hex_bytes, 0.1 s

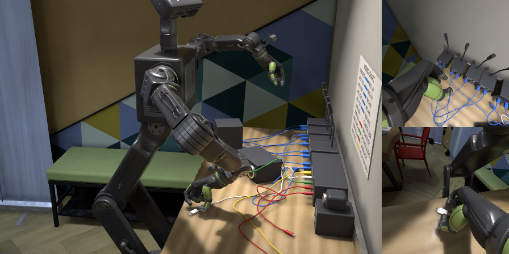R 8 778 1300, -32 91 -28, -69 -2 72, 16, tips 17 25 106, 17 68 108, 6 43 74, -10 40 66, -21 39 59. L 390 502 1908, 18 83 -52, -75 -23 -62, 13, tips 15 -27 124, 15 -67 125, 7 -43 74, -10 -40 66, -21 -39 60. Base. Camera 794, 0 35 94, 100 0 0

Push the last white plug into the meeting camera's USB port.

7EE7FE839800800800D4C800800800800800800800800800800800800800800800800800800800800800DD3800800800800800800800800800800800800800800800800800800
